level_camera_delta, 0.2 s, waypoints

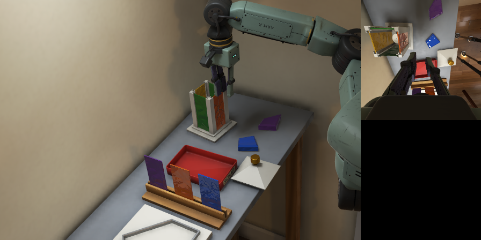R 32 786 1212, 0 100 -1, 76 -1 -65, 22. Base. Camera 988, -7 59 81, 99 12 0

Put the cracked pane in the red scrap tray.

R482499545501493501500 B500500500
